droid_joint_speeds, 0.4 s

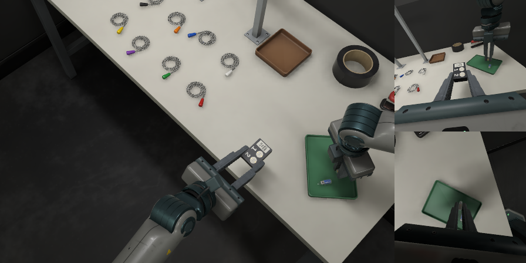R joints 13 93 -31 109 81 -78 139, 393 -635 33, -7 -13 -99, -88 48 0, 11. L joints 69 -14 -88 66 -92 24 -26, 548 -464 115, 2 -91 -40, -100 1 -7, 39. Torso joints 670. Camera 345 -110 1019, 33 -31 -89, -69 -73 -1

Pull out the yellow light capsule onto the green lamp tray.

[-0.01, -0.03, -0.01, -0.02, -0.03, 0.01, 0.00, 1.00, 0.00, 0.00, 0.00, 0.00, 0.00, 0.00, 0.00, 1.00, 0.000]
